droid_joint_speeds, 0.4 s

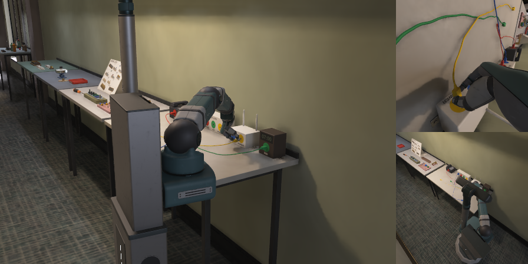R joints -51 75 39 29 -77, 583 609 48, 69 -7 -72, -29 88 -37, 6, tips 15 33 124, 15 62 125, 6 45 62. Torso joints 659. Base. Camera -364 -1132 683, 37 88 -29, 92 -39 0

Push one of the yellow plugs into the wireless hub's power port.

[0.01, 0.10, -0.19, 0.09, 0.01, 1.00, 0.000, 0.000, 0.000, 0.000, 0.000, 0.000, 0.000, 0.000, 0.000, 0.000, 0.000, 0.000, 0.000]
